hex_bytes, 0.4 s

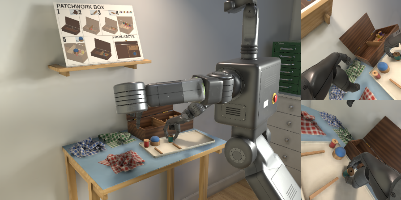R 101 567 1349, -15 99 8, -86 -17 48, 21, tips 16 26 124, 24 62 125, 7 62 125, -9 40 61, -21 40 55. L -75 432 1242, -6 94 33, 18 34 -92, 73, tips 15 -2 125, 24 -90 126, 6 -91 125, -10 -40 66, -21 -39 60. Base. Camera 604, 0 26 97, 100 2 0

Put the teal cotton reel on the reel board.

7FE82B72F800800800EE07FA8117FC8008008008008008007FF80C7EC7FB8127DF8008008008008008003C9800800800800800800800800800800800800800800800800800800
